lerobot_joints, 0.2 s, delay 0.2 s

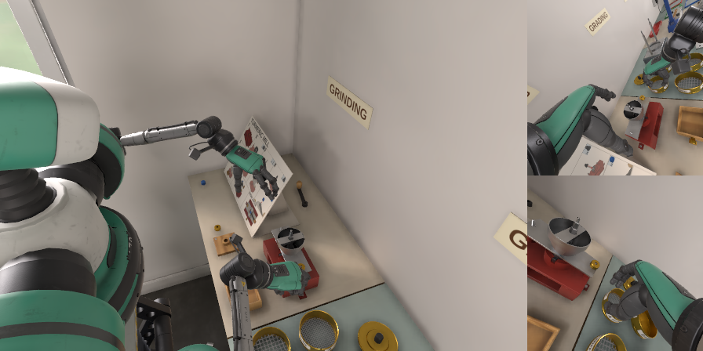R joints 42 26 -81 109 -1 -82 81, 422 7 140, 18 -1 -98, 98 1 18, 35, tips 15 22 124, 23 72 125, 7 72 125, -10 41 66, -21 39 60. L joints -8 62 8 126 84 -57 -20, 402 229 304, 15 -18 -97, -67 71 -23, 96, tips 15 12 123, 23 -104 125, 6 -106 125, -10 -40 66, -21 -39 59. Torso joints 408. Base. Camera 220 -404 906, 24 73 -64, 94 -33 -2
{"right_j1.pos": 42.3, "right_j2.pos": 26.5, "right_j3.pos": -80.7, "right_j4.pos": 108.9, "right_j5.pos": -1.4, "right_j6.pos": -82.0, "right_j7.pos": 81.4, "right_grip.pos": 37, "right_thumb_x.pos": 15.0, "right_thumb_y.pos": 21.8, "right_thumb_z.pos": 124.1, "right_index_x.pos": 23.5, "right_index_y.pos": 71.9, "right_index_z.pos": 125.1, "right_middle_x.pos": 6.7, "right_middle_y.pos": 72.1, "right_middle_z.pos": 124.9, "right_ring_x.pos": -9.6, "right_ring_y.pos": 40.5, "right_ring_z.pos": 65.8, "right_little_x.pos": -21.0, "right_little_y.pos": 38.8, "right_little_z.pos": 59.8, "left_j1.pos": -7.8, "left_j2.pos": 62.3, "left_j3.pos": 7.8, "left_j4.pos": 126.3, "left_j5.pos": 83.7, "left_j6.pos": -56.9, "left_j7.pos": -20.4, "left_grip.pos": 100, "left_thumb_x.pos": 14.8, "left_thumb_y.pos": 12.2, "left_thumb_z.pos": 122.9, "left_index_x.pos": 23.3, "left_index_y.pos": -104.3, "left_index_z.pos": 124.8, "left_middle_x.pos": 6.2, "left_middle_y.pos": -106.1, "left_middle_z.pos": 125.2, "left_ring_x.pos": -9.9, "left_ring_y.pos": -40.0, "left_ring_z.pos": 66.3, "left_little_x.pos": -21.1, "left_little_y.pos": -39.4, "left_little_z.pos": 59.3, "t1.pos": 407.5, "forward.pos": 0.0, "left.pos": 0.0, "turn_left.pos": 0.0}

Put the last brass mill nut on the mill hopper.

{"right_j1.pos": 42.3, "right_j2.pos": 26.5, "right_j3.pos": -80.7, "right_j4.pos": 108.8, "right_j5.pos": -1.4, "right_j6.pos": -81.9, "right_j7.pos": 81.4, "right_grip.pos": 37, "right_thumb_x.pos": 14.8, "right_thumb_y.pos": 21.2, "right_thumb_z.pos": 124.2, "right_index_x.pos": 23.6, "right_index_y.pos": 72.6, "right_index_z.pos": 125.1, "right_middle_x.pos": 6.5, "right_middle_y.pos": 72.9, "right_middle_z.pos": 125.0, "right_ring_x.pos": -9.6, "right_ring_y.pos": 40.6, "right_ring_z.pos": 65.4, "right_little_x.pos": -20.8, "right_little_y.pos": 38.8, "right_little_z.pos": 59.8, "left_j1.pos": -12.6, "left_j2.pos": 55.7, "left_j3.pos": 23.4, "left_j4.pos": 129.5, "left_j5.pos": 81.1, "left_j6.pos": -70.1, "left_j7.pos": -17.9, "left_grip.pos": 100, "left_thumb_x.pos": 14.8, "left_thumb_y.pos": 11.3, "left_thumb_z.pos": 122.8, "left_index_x.pos": 23.4, "left_index_y.pos": -106.3, "left_index_z.pos": 124.7, "left_middle_x.pos": 6.1, "left_middle_y.pos": -106.1, "left_middle_z.pos": 125.2, "left_ring_x.pos": -9.9, "left_ring_y.pos": -40.1, "left_ring_z.pos": 66.4, "left_little_x.pos": -21.6, "left_little_y.pos": -39.4, "left_little_z.pos": 59.4, "t1.pos": 408.5, "forward.pos": 0.0, "left.pos": 0.0, "turn_left.pos": 0.0}
